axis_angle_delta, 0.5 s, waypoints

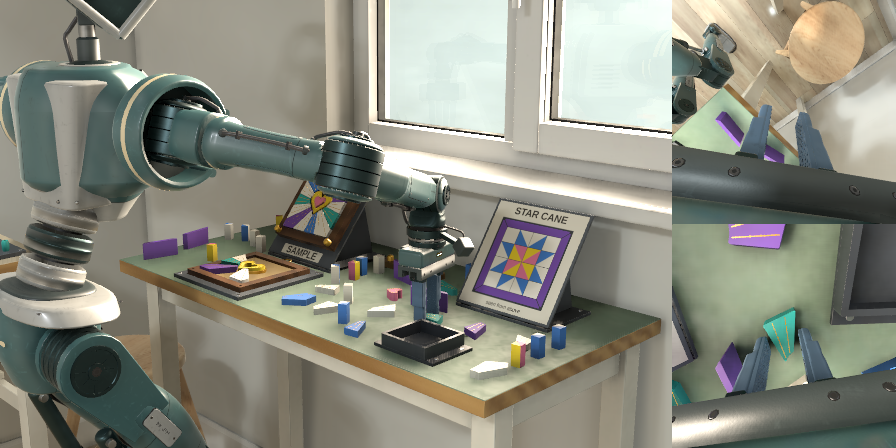R 400 -430 18, -1 -1 -100, -98 -19 1, 32. L 290 398 155, 0 -1 -100, 80 60 -1, 28. Base. Camera -763 -1481 572, 65 72 -25, 74 -68 -2

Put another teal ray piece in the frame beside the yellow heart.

right position: 0.0 0.0 0.0; rotation: 0.64 0.77 -0.06 0.3; gripper: 2.5
base: 0.0 0.0 0.0
